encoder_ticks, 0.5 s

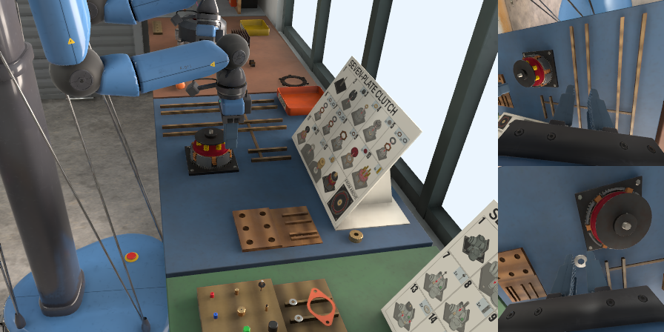R joints -19 -3 99 0 -96 17, 398 -109 105, 0 0 -100, -3 100 0, 20. L joints 7 -10 114 20 -109 -13, 354 176 163, -7 -34 -94, 19 92 -34, 24. Torso joints 832. Base. Camera 296 -1065 697, 13 81 -57, 99 -13 4
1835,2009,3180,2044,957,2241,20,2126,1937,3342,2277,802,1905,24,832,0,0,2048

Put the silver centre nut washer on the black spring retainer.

1681,1998,3204,2049,942,2395,0,2126,1937,3342,2277,802,1905,24,832,0,0,2048
